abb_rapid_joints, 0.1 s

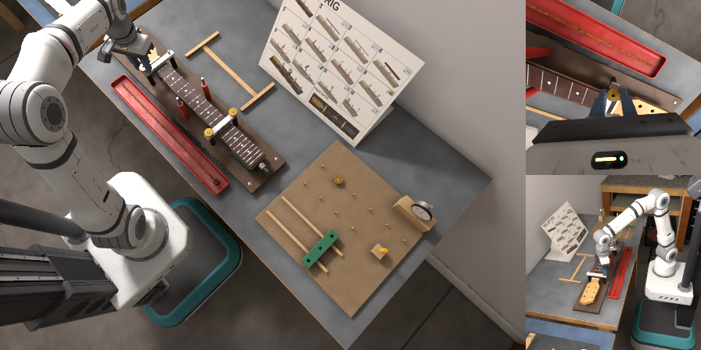R joints -43 12 104 0 64 -166, 401 322 99, 0 0 -100, -49 87 0, 25. Torso joints 355. Camera 251 -363 891, 20 23 -95, 72 -70 -2
MoveAbsJ [-43.3,12.0,103.9,0.0,64.3,-165.9], vmax, fine, tool0;
g_MoveTo 24.7;
Set_torso [355.4];

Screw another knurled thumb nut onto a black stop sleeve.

MoveAbsJ [-43.3,12.2,104.4,0.0,63.5,-165.8], vmax, fine, tool0;
g_MoveTo 0.2;
